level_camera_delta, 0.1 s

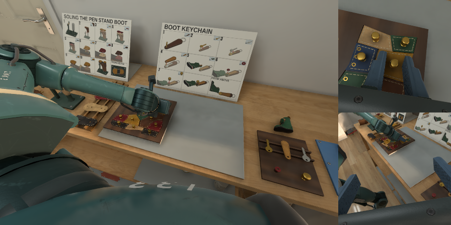R 354 129 18, -67 36 65, 69 -3 72, 110. L -34 461 458, 20 76 62, 95 1 -32, 25. Base. Head 32 47. Camera 502, 0 73 68, 100 0 0

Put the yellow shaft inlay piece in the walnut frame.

R500500500 L500492500
